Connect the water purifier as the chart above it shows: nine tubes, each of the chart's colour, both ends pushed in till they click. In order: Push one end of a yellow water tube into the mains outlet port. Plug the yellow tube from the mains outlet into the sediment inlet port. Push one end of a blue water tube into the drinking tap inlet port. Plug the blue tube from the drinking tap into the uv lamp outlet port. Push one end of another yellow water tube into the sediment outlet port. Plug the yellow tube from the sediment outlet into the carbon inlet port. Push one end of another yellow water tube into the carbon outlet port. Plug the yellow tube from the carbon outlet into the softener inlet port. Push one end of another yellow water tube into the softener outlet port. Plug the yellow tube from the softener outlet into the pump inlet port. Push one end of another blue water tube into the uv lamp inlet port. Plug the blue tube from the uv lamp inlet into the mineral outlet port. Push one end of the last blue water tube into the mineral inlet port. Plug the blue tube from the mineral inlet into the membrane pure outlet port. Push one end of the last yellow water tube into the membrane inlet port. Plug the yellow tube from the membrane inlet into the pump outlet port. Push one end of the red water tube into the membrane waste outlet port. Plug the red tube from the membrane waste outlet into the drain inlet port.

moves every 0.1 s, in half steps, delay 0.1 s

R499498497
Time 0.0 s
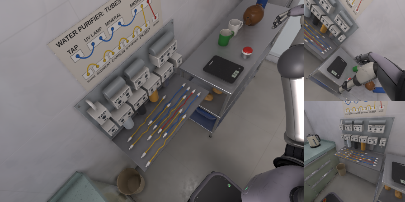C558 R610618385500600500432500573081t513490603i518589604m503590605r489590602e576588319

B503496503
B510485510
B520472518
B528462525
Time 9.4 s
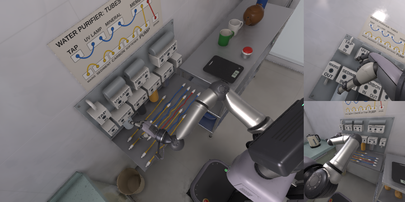C558 R451682316421560514458431559061t513489603i513589604m505537563r491533556e547663351

R533510436435480464500e503546519
R534500439441478469500e506542518
R535492443447476471500e505540515
R537486448454478476500e504540512
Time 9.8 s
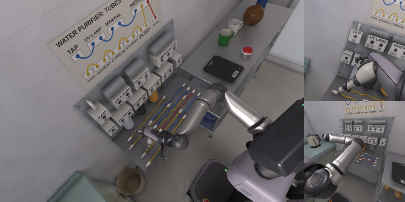C558 R457685305436574481440466573061t513489603i513589604m505537563r491533556e548670354

R534482456460478481500e504534510
R533480464465480485500e508528512
R528480470470482488500e507522509
R523482477478486491500e504518506
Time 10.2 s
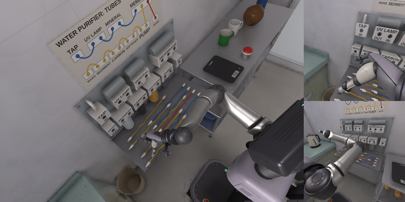C558 R463682298448574457429490570061t513489603i513589604m505537563r491533556e549675356

R518486482483490493500
R512490488488494497500
R508494492
hold
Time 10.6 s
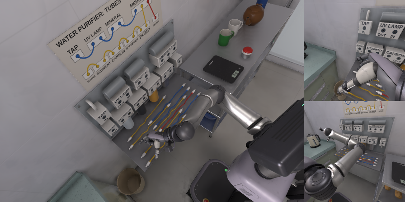C558 R466680295453571447425499566061t513489603i513589604m505537563r491533556e549677357

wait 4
R501498498
hold
hold
R499544491501498498500t500505501i500495501
R497592486t500512501i500489501e498552504
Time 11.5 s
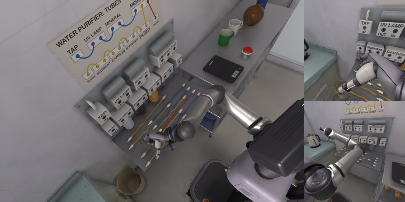C558 R466680294453571447425500566059t513490604i513587604m505537563r491533556e549677357

R495632481t500513501i500486501
R496644479t500512500i500487500
R496646479t500512500i500487500e503578497
R495648481t500513500i500488500e502580490
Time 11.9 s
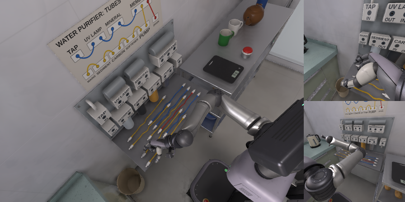C558 R465703292454571447424500565035t513506605i513570605m505537563r491533556e550689357

R490644483t500512500i500488500e504584486
R484638487t500510500i500493500e504576484
R476628494t500508500i500495500e503568482
R470614500t500501499i500496499e500560478
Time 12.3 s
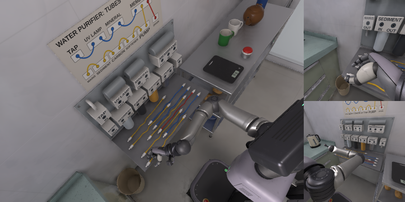C558 R463725289454571446424500565016t513519605i513559605m505537563r491533556e550701355

R474580504t501512497i502484496m500500498r500501498e500540485
Rt500503499i500497499m500500499r500501500
R496514500t501514497i501489497m500500498r500500499
Rt499496501i498507502m500500501r500500501
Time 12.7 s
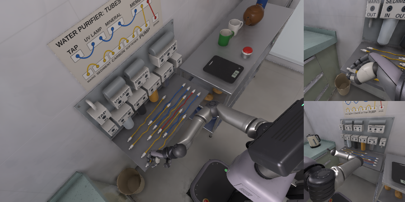C558 R460736290454571447424500565004t513527603i514550603m505537561r491534555e550706353

Rt500503500i500497500m501500500r500500499
Rt499493502i499508502m500500501r500500501
R495504507m500500501
R483514521
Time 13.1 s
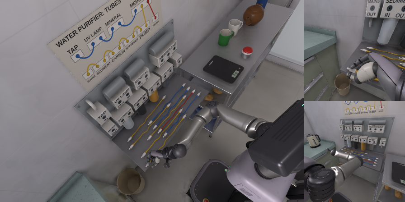C558 R460736290454571447424500565009t513524604i513554605m505537562r491534555e550706353

R480522526
R483526521
R492526510
R497526503
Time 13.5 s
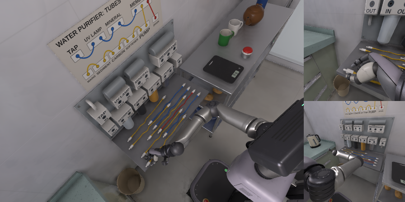C558 R457740294454571447424500565011t512522604i513556605m505537563r491534556e550707353

R501520498
hold
hold
hold
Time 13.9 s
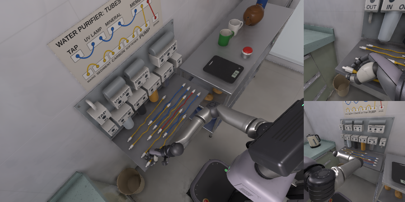C558 R457742294454571447424500565012t512522604i513557605m505537563r491534556e551708353

R501504498500502500500t500505500i499497500
hold
Rt500505500i499496500
R501504498t500505500i500495500
Rt500504500i500495500
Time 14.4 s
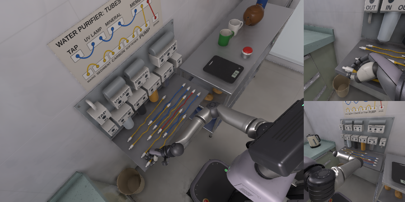C558 R457742294453571447425499566006t513527604i513555606m505537563r491534556e551708352

Rt500504500i500494500
Rt500500499i500496500
Rt501505498i501492497m500500499r500500499
Rt501511496i502487495m500500497r500500497
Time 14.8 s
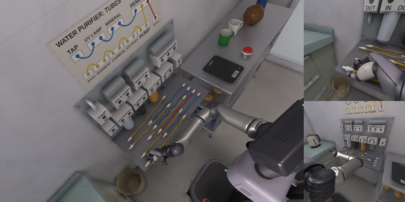C558 R457742294453571447425499566004t513529604i513554607m505537563r491534556e551708353

Rt501515495i502484494
Ri502486495m500500497
Rm500500497r500500498
Rr500500498
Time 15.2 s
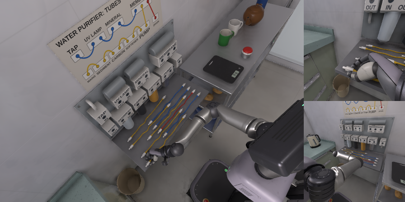C558 R457742294453571447425499566002t513530604i513552605m506537559r492534553e551709352

Rm500500497r500500498
hold
Rm500500497r500500498
hold
R501496498
R501486498t502514495m500501498r500501498
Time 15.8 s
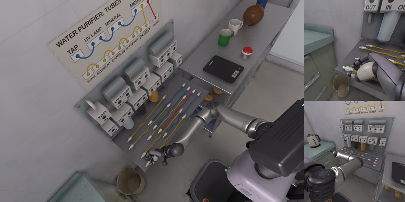C558 R457742294453571447425500566002t513530604i514552605m506537554r492534549e551708352

R502470501493498506500
R502452505484498517500t501510497i501491497e524504516
R506436511476496527500t501506498i500495498r500501499e540514523
R506424516471496533500m500500501r500501500e547522522
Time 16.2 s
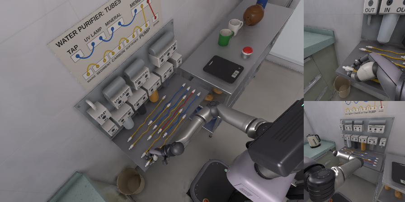C558 R457737294450566443424499565002t513530604i513552605m506538553r491535548e553708355

R506410518469498537500e548524520
R505398519470500540500r500500501e543524516
R507388520471502542500i501492498e538524512
R509378519471504542500i501493499e533526505
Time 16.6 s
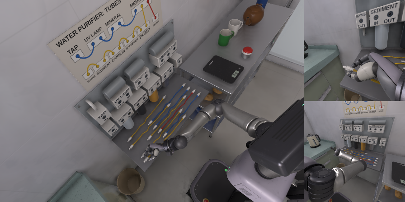C558 R457722297440544433424495565003t513530604i513553605m506538554r491536548e561712358

R509372519473506543500t500507498i501492498e524526499
R512368518474508541500t501509497i502490497e516526494
R514364519475508539500t501510497i502489497r500500499e508522492
R518362520474508537500t501512496i502488496m500500499
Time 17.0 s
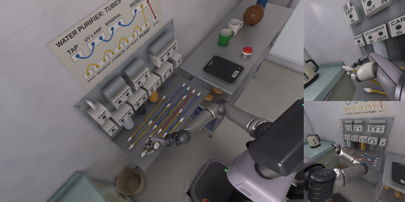C558 R459700300430519431428488569002t513530604i513552605m506538554r492536548e564716357

R520362524473508532500t501510497i501489497
R523362527475508529500t501511496i501488496
R526370526477506523500t501513496i502487496e490484504
R528384527482506518500t501511496i502488496
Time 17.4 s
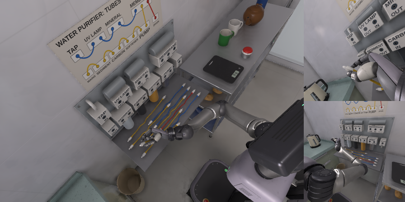C558 R462677305426496433434486574002t513530604i513552605m506538553r492536547e563714358

R528400527486504514500t501513495i502487495
R529410529489504511500i502486495
R531414530490502509500t501509497i502490497
R533416531492502508500t500506498i501494498e509462521
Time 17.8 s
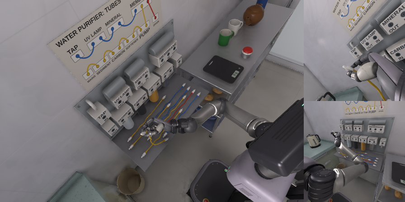C558 R466660310425485435437488576002t513530604i513552605m506538553r492536547e563709360

R526432526493502506500m500500501
R517456516r500500501
Rm500500502
hold
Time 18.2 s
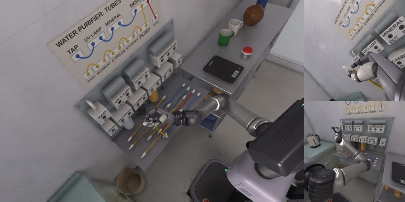C558 R470650314425480437438489577003t513530604i513553605m506538553r492536548e564705362

hold
hold
hold
hold
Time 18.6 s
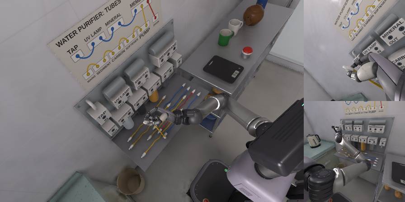C558 R470649314425480437438489577003t512530604i513553605m506538555r492536548e564705362

hold
hold
hold
hold
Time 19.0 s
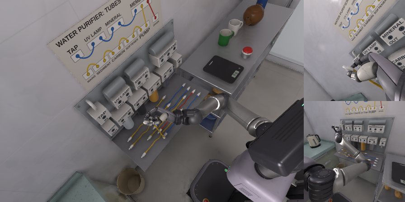C558 R470650314425480437438489577003t512530604i513553605m506538555r492536548e564705362

hold
hold
hold
R502500496498502499500
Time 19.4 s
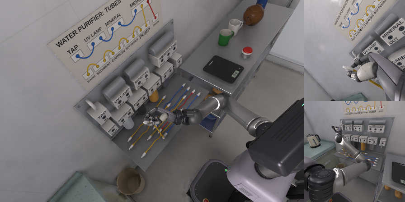C558 R470650314425480437438489577003t512530604i513553605m506538555r492536548e564705362

R505500489486504492500t501508498i501491498
R510500482473506487500m500500499
R513500475460506481500r500500499e472488488
R515500474456506480500m500500498e472480490
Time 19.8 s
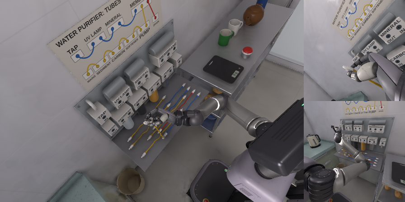C558 R471650313423478440439498579002t512530604i513552606m506538554r492536548e561705361

R516500472455508479500e465482485
R516500472455508479500e456490475
R513502473455508479500
R511506474455508479500t501510497i501490497
